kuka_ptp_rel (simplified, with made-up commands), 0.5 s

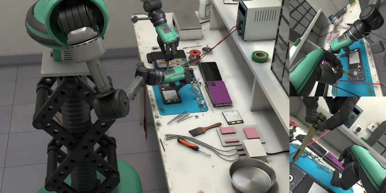R joints 18 20 -73 93 122 55 -87, 428 51 816, 61 12 -79, 77 16 62, 16, tips 17 25 106, 17 68 107, 6 44 74, -10 41 66, -21 39 60. L joints 51 73 -81 123 75 -30 -20, 358 147 892, 7 -7 -100, -43 90 -9, 4, tips 15 -38 124, 24 -57 125, 6 -58 124, -10 -43 56, -22 -42 51. Torso joints 343. Base. Camera 75 -1509 1888, 9 81 -58, 99 -12 -1

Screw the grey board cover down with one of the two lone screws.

R: PTP_REL {A1 -0.04, A2 0.05, A3 -0.01, A4 0.11, A5 -0.04, A6 0.05, A7 -0.01}
L: PTP_REL {A1 4.54, A2 -12.59, A3 3.73, A4 -17.74, A5 30.69, A6 -30.26, A7 -56.99}
L: GRIP(0.0)
L: SET_index({index_x -0.9, index_y 1.2, index_z -0.4})
